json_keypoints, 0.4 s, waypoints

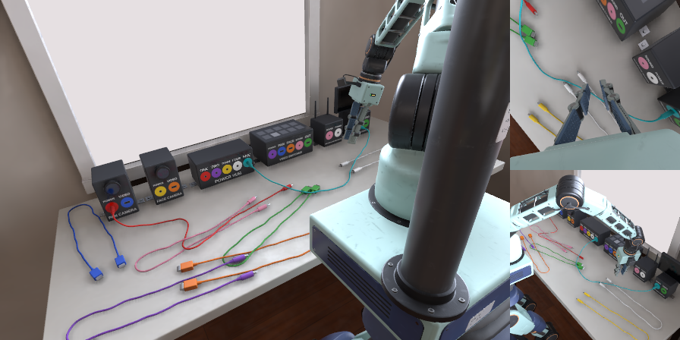R 482 -293 872, 9 23 -97, 94 -34 1, 26. Base. Camera -208 390 1303, 79 -36 -50, -46 -88 -10
{"arm": {"points": [471.2, -320.7, 988.0, 460.8, -285.1, 871.6, 503.8, -300.4, 872.0]}, "base": [0.0, 0.0, 0.000]}

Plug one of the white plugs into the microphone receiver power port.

{"arm": {"points": [460.7, -274.8, 963.6, 436.9, -245.6, 847.4, 482.5, -243.6, 847.6]}, "base": [0.1, 0.0, 0.000]}
